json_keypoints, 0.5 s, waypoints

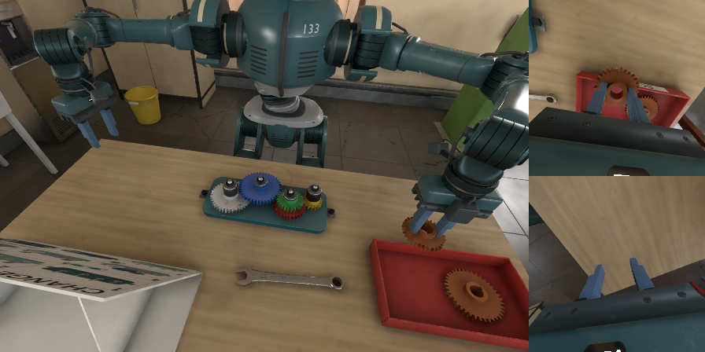R 365 -410 121, -1 0 -100, 97 -25 -1, 46. L 480 337 88, -1 0 -100, 0 100 0, 35. Base. Camera 822 56 502, -71 -10 -69, -16 99 3
{"right": {"points": [366.2, -409.9, 240.5, 333.6, -401.8, 120.7, 397.4, -418.2, 120.3]}, "left": {"points": [481.9, 337.4, 208.1, 480.3, 364.9, 88.1, 480.1, 309.7, 88.1]}, "base": [0.0, 0.0, 0.000]}

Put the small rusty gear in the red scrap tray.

{"right": {"points": [365.9, -410.3, 240.7, 333.3, -402.1, 120.9, 397.1, -418.5, 120.5]}, "left": {"points": [553.3, 319.1, 174.5, 552.1, 341.9, 54.6, 552.6, 296.9, 54.5]}, "base": [-0.6, 0.3, 0.000]}
